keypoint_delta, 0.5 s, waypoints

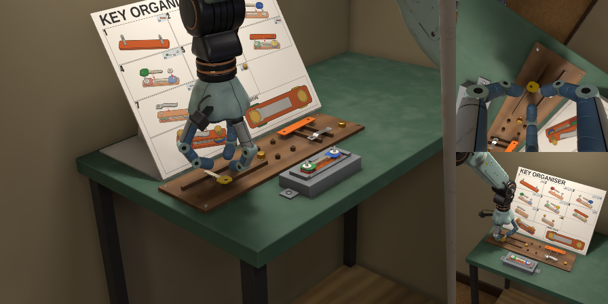R -34 451 909, 0 100 1, -69 0 73, 31, tips 0 -24 132, 20 12 133, -20 11 132. Base. Camera 495, -3 43 90, 100 6 0

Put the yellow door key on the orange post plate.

R498510501496500504502500496t500500500i500500500m500500500
